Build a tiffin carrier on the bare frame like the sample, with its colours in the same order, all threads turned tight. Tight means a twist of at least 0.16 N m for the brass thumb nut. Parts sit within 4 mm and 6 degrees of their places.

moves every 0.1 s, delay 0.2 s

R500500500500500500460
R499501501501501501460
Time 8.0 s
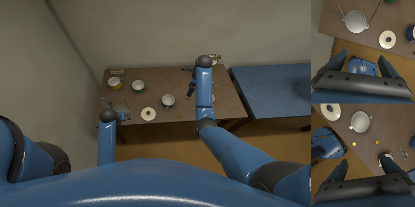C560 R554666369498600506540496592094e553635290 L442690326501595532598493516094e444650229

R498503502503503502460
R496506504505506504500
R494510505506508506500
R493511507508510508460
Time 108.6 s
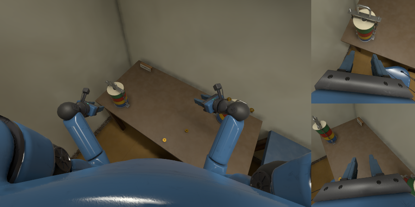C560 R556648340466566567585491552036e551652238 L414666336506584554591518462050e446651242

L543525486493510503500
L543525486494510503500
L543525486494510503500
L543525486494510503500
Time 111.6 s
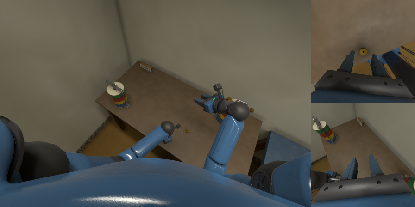C560 R556648340466566567585491552036e551652238 L513724304500600500530500405050e452651254

L500517500
L500519499
L500517499
L500515500
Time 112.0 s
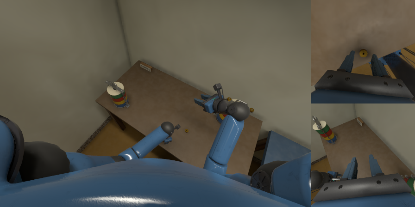C560 R556648340466566567585491552036e551652238 L513729304500600500530500405050e453651254

L500512500
L500507500
hold
hold
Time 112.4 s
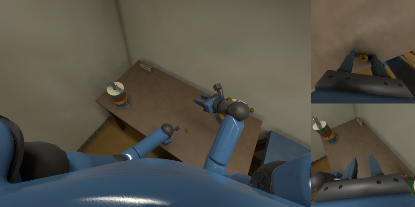C560 R556648340466566567585491552036e551652238 L513735304500600500530500405050e455650255

L500499500500500500460
L499499500500500500460
L500500500500500500460
L500500500500500500460
L500499500500500500466
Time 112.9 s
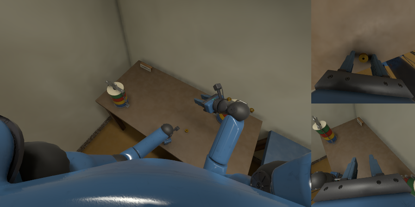C560 R556648340466566567585491552036e551652238 L513735304500600500530500405041e455650256

hold
hold
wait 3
L500491500
L500481501
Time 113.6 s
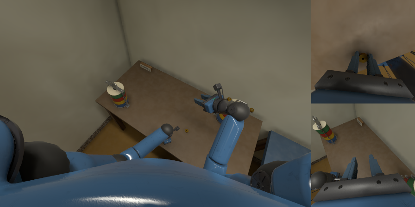C560 R556648340466566567585491552036e551652238 L513735304500600500530500405026e455650256

L496474504500499500500
L492470509500497500500
L484471520500494500500
L477474530499491501500
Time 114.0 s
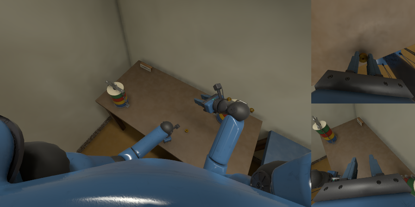C560 R556648340466566567585491552036e551652238 L512726305500600500531500405026e453651254

L473475535499490501500
L471476537500489501500
L470476538501489501500
L471476538501489501500
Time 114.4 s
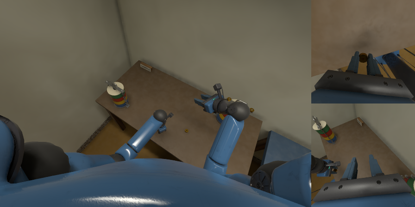C560 R556648340466566567585491552036e551652238 L501715319500600499544499410026e452651256

L470476537500489501500
L470475537500489501500
L471475537501488501500
L471476537501489501500
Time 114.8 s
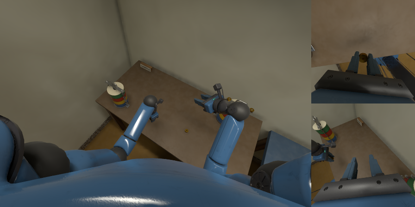C560 R556648340466566567585491552036e551652238 L488704335499600499558500419026e452650263

L470476537501489501500
L469475536501489501500
L469475535500489500500
L469475535500489500500
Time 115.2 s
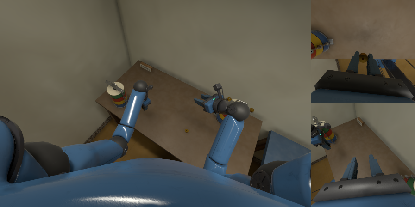C560 R556648340466566567585491552036e551652237 L475693352499600500572501430026e453647274

L468475534501490501500
L467475533501490500500
L466475533501489500500
L465475532501489500500
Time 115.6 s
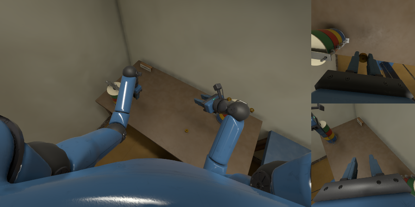C560 R556648340466566567585491552036e551652237 L461682367498600501582502443026e450641288

L463476530502489500500
L461478529502489500500
L460480527501489500500
L458482524500488500500
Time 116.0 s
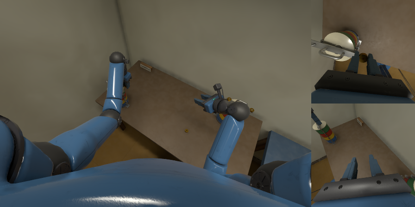C560 R556648340466566567585491552036e551652237 L444672381499600502591502458026e445633301

L455486522500488500500
L453491519500487500500
L455499512500487500500
L459506507499488499500
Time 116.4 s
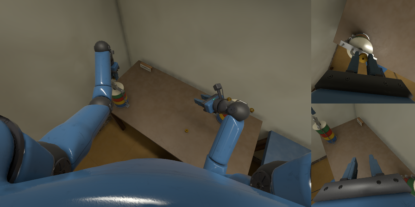C560 R556648340466566567585491552036e551652237 L425665392499600502597501476026e436623312

L470508503499491499500
L481507501500494500500
L491504499500497500500
L497500500500499500500
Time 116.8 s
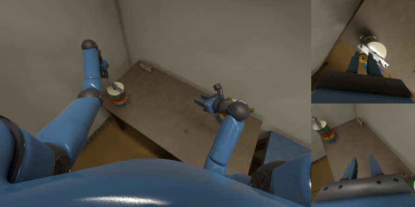C560 R556648340466566567585491552036e551652237 L409667395500600500600500492026e428615317

L501499500
hold
hold
L500502501
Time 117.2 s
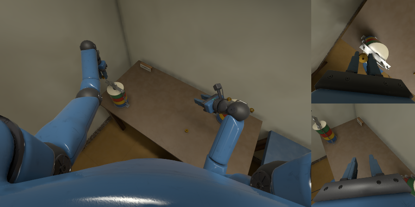C560 R556648340466566567585491552036e551652238 L408668395500600500600500494026e426614318

L500504501
L501504501
L501505502
L501505502
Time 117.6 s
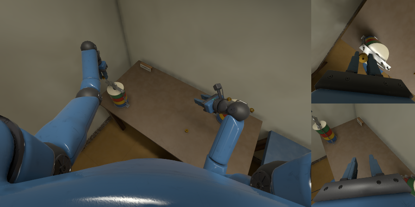C560 R556648340466566567585491552036e551652237 L408669395500600500600500493026e426614318

L501504502
L500504502
L500505501
L500504501
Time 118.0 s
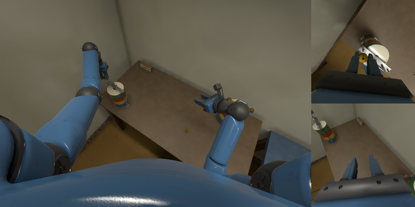C560 R556648340466566567585491552036e551652237 L408672397500600500600500493026e426613319

L500504501
L500504501
L501505500
L501505500
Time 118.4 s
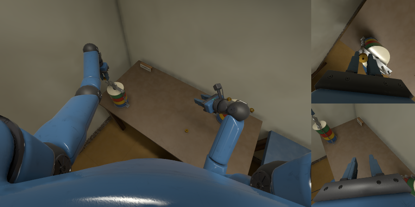C560 R556648340466566567585491552036e551652237 L408674397500600500600500493026e426612319

L500505500
L499504500
L500505500
L500505500
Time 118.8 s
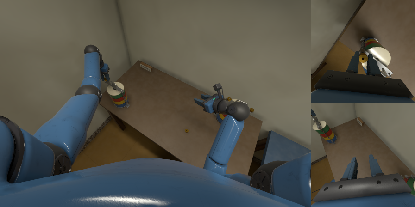C560 R556648340466566567585491552036e551652237 L408676397500600500600500493026e426611320

L500505500
L500507500
L500506500
L500505500
